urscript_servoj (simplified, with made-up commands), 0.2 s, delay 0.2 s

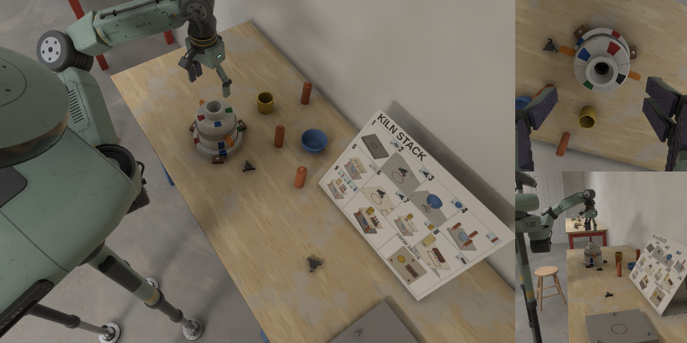R joints -69 112 59 111 -123 -108 -55, 598 40 1073, 0 -1 -100, -2 100 -1, 100. Torso joints 619. Base. Camera 121 -485 1788, 41 30 -86, 62 -79 1
servoj([-1.1985, 1.9520, 1.0351, 1.9317, -2.1440, -1.8800, -0.9535])
rq_move(43)
set_torso([0.619])
set_base([0.000, 0.000, 0.0000])

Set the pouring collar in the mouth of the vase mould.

servoj([-1.1937, 1.9603, 1.0258, 1.9156, -2.1522, -1.8932, -0.9515])
set_base([0.000, 0.000, -0.0001])
